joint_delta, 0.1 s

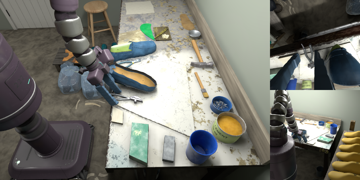R joints -9 21 -11 33 10 -12 27, 526 50 24, 44 -6 -90, 12 99 -1, 62. Torso joints 186. Camera 630 -507 681, -2 65 -76, 100 -1 -3

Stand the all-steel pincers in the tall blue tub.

R504503498498502500499500
